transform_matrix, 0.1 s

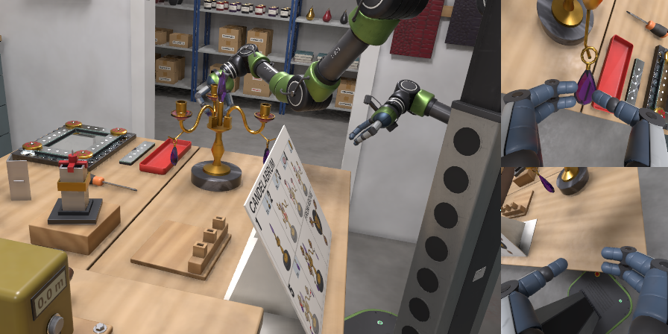R 266 49 137, 24 69 -68, 76 -57 -31, 44, tips 0 -31 129, 12 30 131, -12 30 131. L 632 334 140, -31 44 -84, 52 82 23, 19, tips 0 18 130, 12 -17 130, -12 -18 130. Base. Camera -645 1080 602, 74 -54 -39, -55 -83 9
right matrix: 0.599 0.763 0.241 0.266 0.446 -0.568 0.692 0.049 0.665 -0.307 -0.681 0.137; gripper: 0.044; thumb: 0.000 -0.031 0.129; index: 0.012 0.030 0.131; middle: -0.012 0.030 0.131
left matrix: -0.793 0.523 -0.312 0.632 0.368 0.820 0.439 0.334 0.486 0.233 -0.843 0.140; gripper: 0.019; thumb: 0.000 0.018 0.130; index: 0.012 -0.017 0.130; middle: -0.012 -0.018 0.130
base: 0.000 0.000 0.000

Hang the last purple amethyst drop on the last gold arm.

right matrix: 0.599 0.763 0.241 0.266 0.446 -0.568 0.691 0.049 0.664 -0.307 -0.681 0.137
left matrix: -0.766 0.559 -0.318 0.624 0.360 0.782 0.508 0.338 0.532 0.275 -0.800 0.134; gripper: 0.004; thumb: 0.000 0.013 0.128; index: 0.012 -0.012 0.127; middle: -0.012 -0.013 0.128
